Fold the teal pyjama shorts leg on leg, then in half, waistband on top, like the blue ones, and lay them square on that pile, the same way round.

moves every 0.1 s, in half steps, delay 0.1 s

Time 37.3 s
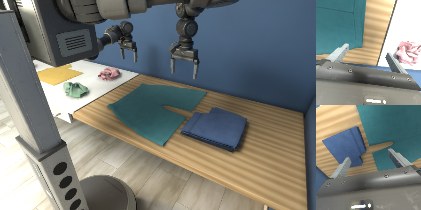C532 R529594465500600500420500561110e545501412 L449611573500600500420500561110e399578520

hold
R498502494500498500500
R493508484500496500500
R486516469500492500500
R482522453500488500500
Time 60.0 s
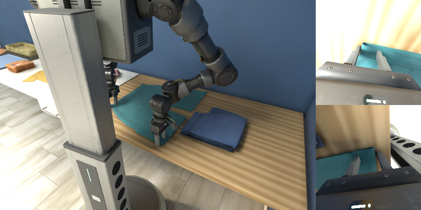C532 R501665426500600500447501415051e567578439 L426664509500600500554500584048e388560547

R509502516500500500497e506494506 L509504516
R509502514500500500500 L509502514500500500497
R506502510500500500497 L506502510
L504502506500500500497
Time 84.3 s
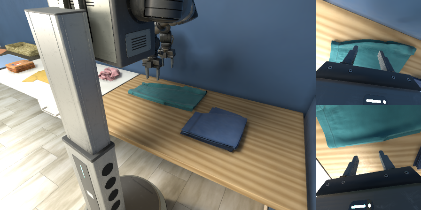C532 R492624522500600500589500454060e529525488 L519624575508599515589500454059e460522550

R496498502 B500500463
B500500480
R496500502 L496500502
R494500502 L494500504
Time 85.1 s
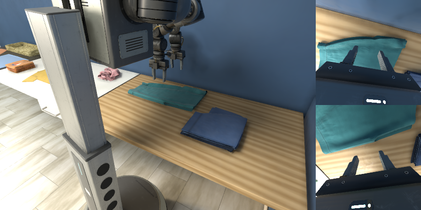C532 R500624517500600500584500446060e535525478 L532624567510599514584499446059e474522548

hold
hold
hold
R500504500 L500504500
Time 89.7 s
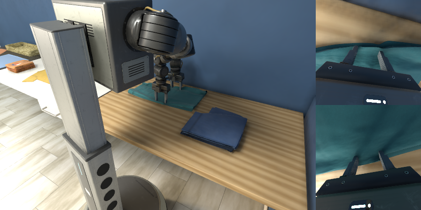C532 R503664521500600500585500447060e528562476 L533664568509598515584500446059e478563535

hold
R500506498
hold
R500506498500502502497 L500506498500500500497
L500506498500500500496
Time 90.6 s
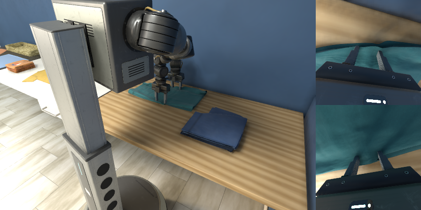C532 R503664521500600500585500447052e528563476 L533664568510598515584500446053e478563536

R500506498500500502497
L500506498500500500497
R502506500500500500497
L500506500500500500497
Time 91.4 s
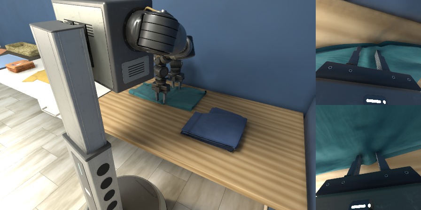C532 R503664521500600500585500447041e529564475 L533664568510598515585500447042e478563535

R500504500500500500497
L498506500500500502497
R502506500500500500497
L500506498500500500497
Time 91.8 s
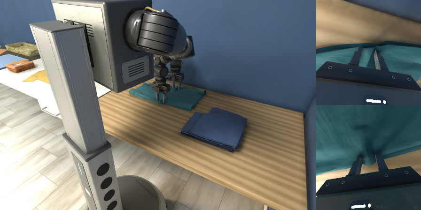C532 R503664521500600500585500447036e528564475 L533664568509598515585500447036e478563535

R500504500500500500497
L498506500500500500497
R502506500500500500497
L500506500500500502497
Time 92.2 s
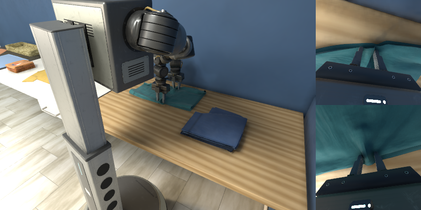C532 R503664521500600500585500447031e528564475 L533664568510598515585500447031e478563535

R502504498498500500497
L500506500500500500497
R500506500500500500497
L498506500500500500497
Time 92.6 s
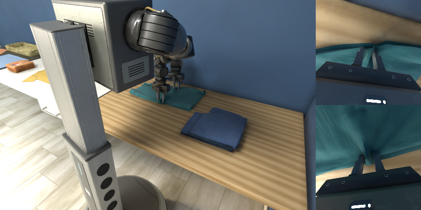C532 R503664521500600500585500447026e528564476 L533664568509598515585500447026e478563534

R500504500500500500497
L498506500500500500497
R502506500498500500497
L498506500500502500497
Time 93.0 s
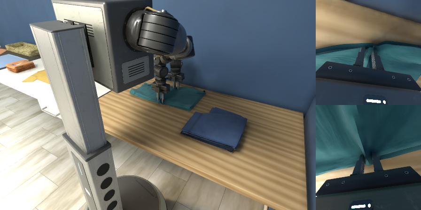C532 R503664521500600500585500447021e528564475 L533664568510598515585500447021e478563535

R502504500500500500497
L500506500498500502497
R502506500500500500497
L500506498500500500497
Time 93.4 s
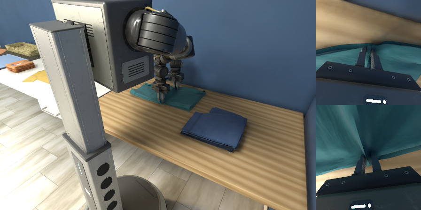C532 R503664521500600500585500447016e529564475 L533664568509599515585500447016e478563535

R500504500498500500497
L498506500500500500497
R500504500500500500497
hold
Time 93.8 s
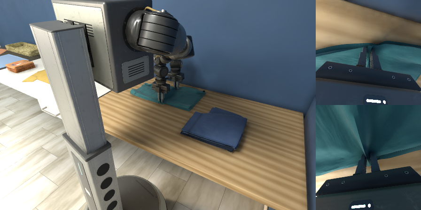C532 R503664521500600500585499447011e528564476 L533664568510598515585500447012e478563535

R500506500500500502497
hold
R500504500500500500497
hold
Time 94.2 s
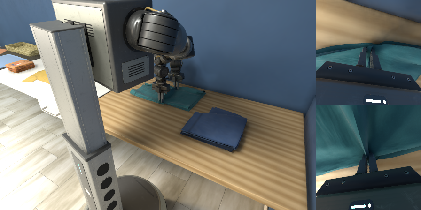C532 R503664521500600500585500447004e528564475 L533664568509598515585500447012e478563535

hold
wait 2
R500506500498502500508
hold
R500504500500500500508
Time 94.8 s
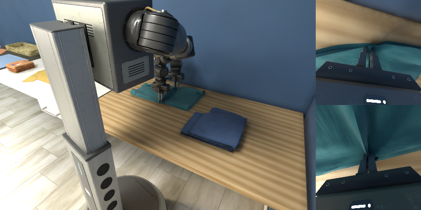C532 R503664521500600500585500447005e528564475 L533664568509598515585500447012e478563535

hold
hold
hold
R502506500498500500540 L500506500500500500540
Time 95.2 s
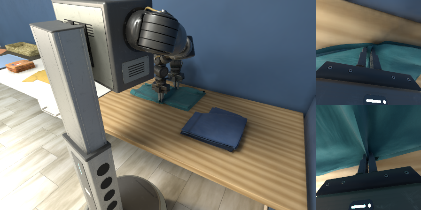C532 R503664521500600500585500447005e528564475 L533664568509598515585500447012e478563535

R502506500498500500540 L500506500500500500540
R500504500500500500540 L498506500500500500540
R500504500500500502527 L498506500500500500540
L498506500500500500527
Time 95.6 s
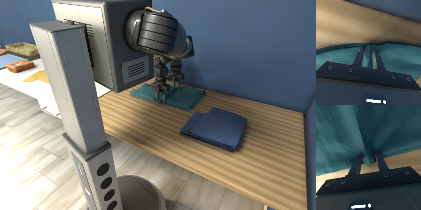C532 R503664521500600500585500447047e528564476 L533664568510598515585500447033e478563535

hold
hold
hold
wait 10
R502494500500500500493 L500496498498500502493
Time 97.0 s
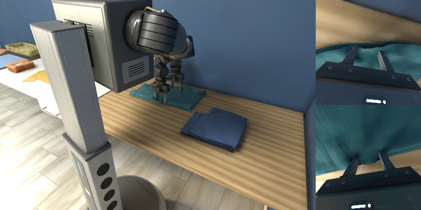C532 R503664521500600500585500447060e529564475 L533664568510598515585500447059e478563536

R502480500 L498484498
R502462500 L498464496
R500450500500498500493 L496446494500504500493
R496456500500486498493 L496450492500516502500
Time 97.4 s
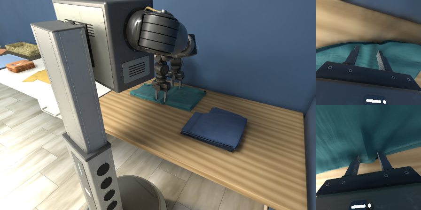C532 R503659521499600500585501447049e531561475 L532660568509599514585500447046e477560538

R496474498500472498493 L494468492500528504500
R496486496500464500500 L492482490498536506500
R496490496500462500500 L492482490498538506500
R494490496500462500500 L489482488498538506500
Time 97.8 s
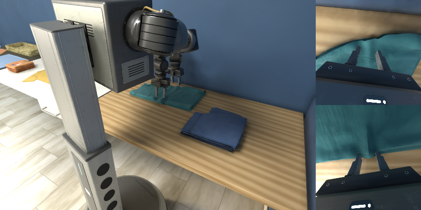C532 R502654520500600500593500463042e533556476 L531653566509599513573502432046e474552545

R492490496500460500500 L485482487500538506500
R490490492500460500500 L485482485500538506500
R492490492500462498500 L483484485498538508500
R492492494502462498500 L485484485498538508500
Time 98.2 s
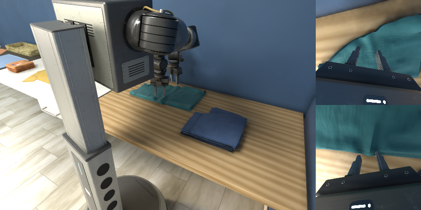C532 R501652519500600500599500489042e533553477 L529650564508599511554505416046e473547548

R492492496502462500500e502500500 L485486485498538506500e493482514
R492496494500462500500e504502498 L485488485498538506500e492486510
R492496494500462500500 L485492487498538506500
R492498496500462498500e498500500 L487494487498538506500
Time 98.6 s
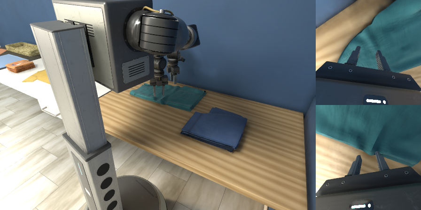C532 R499651519501600501599499514042e533552477 L526647561505600508530506405046e471543550

R492500498500462498500e498508498 L487496487498538504500e492496508
R494500498500462498500 L487496487498538504500e488500511
R494500496500462498500 L487498489498538504500e494494506
R494500498502462498500 L487498489498538504500e494490504
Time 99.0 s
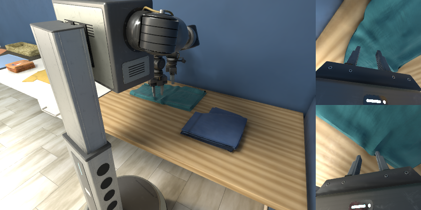C532 R498651518502600502592498539042e533553478 L523646558504600506505505400046e470541552

R494500496502462498500e498500500 L487496487498538504500e494492506
R494500498500462498500e500508498 L485498485496538504500e490500506
R494500498500462498500 L487498487496538504500
R494500498500462498500 L487498489496538504500
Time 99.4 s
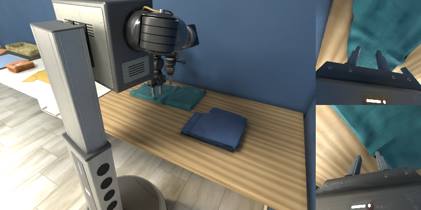C532 R497651518502600503579496561042e532552478 L521646556503600503479504402046e469540553

R494500498500462498500e498502500 L487498489498538502500
R496500498500466500500 L487498489498534502500e498494504
R496500500502470500500e504508496 L490498490498530502500e494502506
R498500500502476498500 L494498492498524502500e496506504
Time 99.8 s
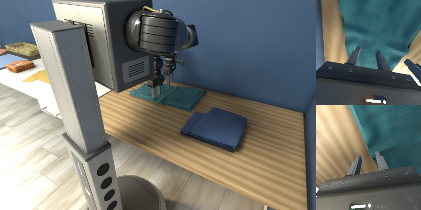C532 R496651518502600504562496579042e532552478 L518645554501600501456501410046e468538554

R498500500500484498500 L494502494498516502500
R500500500500492500500 L496500498500510502500
R500500500500496500500
R500500498 L502498498500500500500
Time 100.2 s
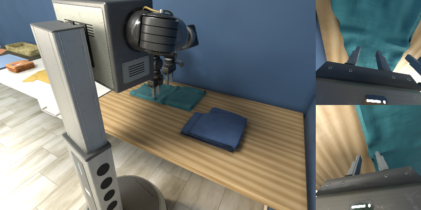C532 R495651518503600504554495584042e532552478 L517646553500600500446500416046e468539554

L502500498
hold
hold
R502506504
R506514510
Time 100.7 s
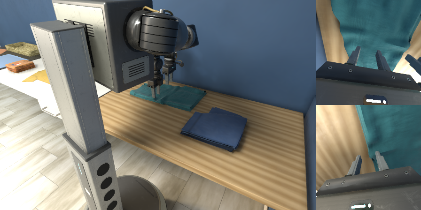C532 R495651518503600504553495585042e532552478 L517646553500600500447500415046e468539554

R509526516e490524496
R511532517e488536495
R509538514e488538493
R504540508e488538491
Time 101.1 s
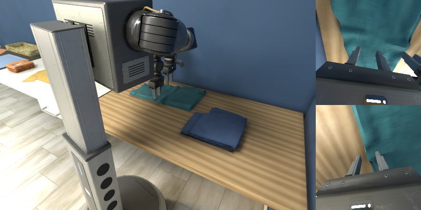C532 R497655520503600504553495585042e530556477 L517646553500600500447500415046e468539554

R500536504e488536491
R500526500e492530492
R500514500
hold
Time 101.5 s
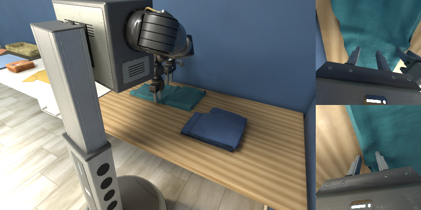C532 R497662521503600504553495585042e528563476 L517646553500600500447500415046e468539554

hold
R500500500
hold
R500502500
R500506500
R500510500
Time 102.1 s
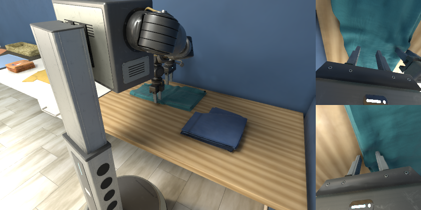C532 R498663521503600504553495585042e527564476 L517646553500600500447500415046e468539554

R500512500
R500510500
hold
R500504498
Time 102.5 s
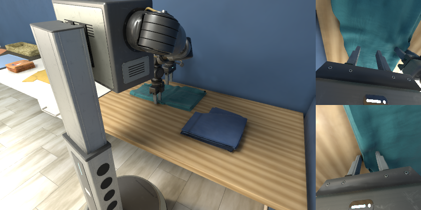C532 R498664521503600505553495585042e526565476 L517645553500600500447500415046e468539554

hold
hold
R500504500498500500497
R502504502498500500496
